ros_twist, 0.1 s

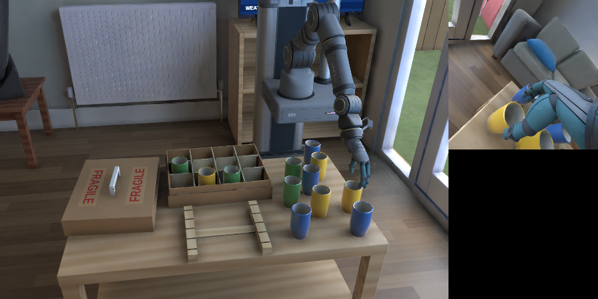R 590 47 568, 0 0 -100, 100 5 0, 66, tips 13 0 105, 18 78 106, 3 79 106. Base. Camera 1572 -478 1256, -86 11 -49, 12 99 0

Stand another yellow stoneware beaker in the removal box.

twist: {linear: {x: 0.000, y: 0.000, z: 0.000}, angular: {x: 0.00, y: 0.00, z: 0.00}}
gripper: {position: 0.066}
thumb: {thumb_x: 0.000, thumb_y: 0.000, thumb_z: 0.000}
index: {index_x: 0.000, index_y: 0.000, index_z: 0.000}
middle: {middle_x: 0.000, middle_y: 0.000, middle_z: 0.000}
cmd_vel: {linear: {x: 0.000, y: 0.000}, angular: {z: 0.00}}
